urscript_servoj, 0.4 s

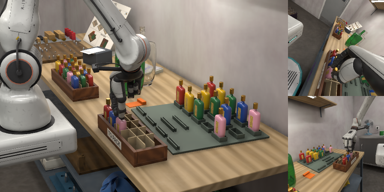R joints 16 4 142 39 59 -150, 390 49 124, 2 2 -100, 25 97 3, 11, tips 21 50 176, 34 80 178, 9 84 177, -15 61 79, -31 59 72. Torso joints 538. Base. Camera -211 -1328 742, 42 84 -35, 89 -45 0
servoj([0.2852, 0.0640, 2.4799, 0.6734, 1.0214, -2.6191])
rq_move(235)
set_thumb([0.021, 0.050, 0.176])
set_index([0.034, 0.080, 0.178])
set_middle([0.009, 0.084, 0.177])
set_ring([-0.015, 0.061, 0.079])
set_little([-0.031, 0.059, 0.072])
set_torso([0.538])
set_base([0.000, 0.000, 0.0000])

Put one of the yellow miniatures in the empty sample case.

servoj([0.2330, 0.0508, 2.3893, 0.6191, 1.0632, -2.4956])
rq_move(210)
set_thumb([0.021, 0.043, 0.176])
set_index([0.034, 0.088, 0.178])
set_middle([0.009, 0.090, 0.177])
set_ring([-0.014, 0.057, 0.088])
set_little([-0.030, 0.056, 0.080])
